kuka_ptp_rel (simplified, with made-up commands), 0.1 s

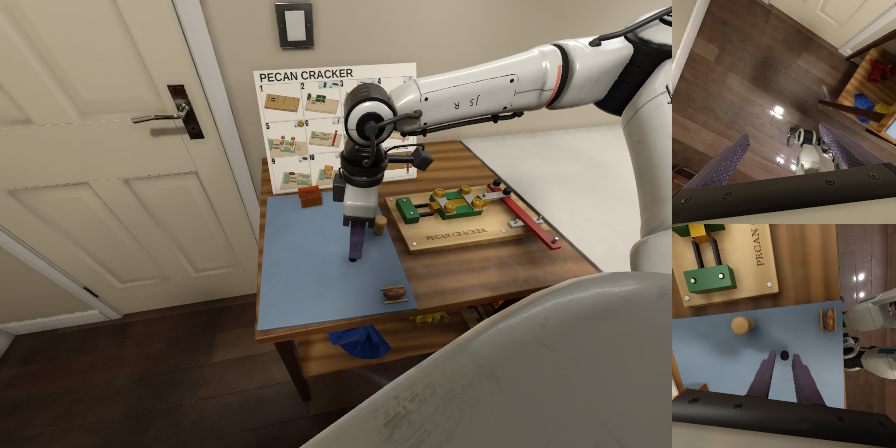R joints 114 53 -116 118 -80 78 6, 399 -233 53, 0 0 -100, -81 59 0, 30. L joints 145 73 -122 118 113 -102 62, 347 349 190, 0 0 -100, 33 -94 0, 128. Torso joints 325. Base. Head -29 46. Camera 140 -40 445, 61 -34 -72, -49 -87 0

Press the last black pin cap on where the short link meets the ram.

R: PTP_REL {A1 -1.05, A2 -0.45, A3 -0.26, A4 -0.20, A5 -0.92, A6 -0.87, A7 0.38}
R: GRIP(27.0)
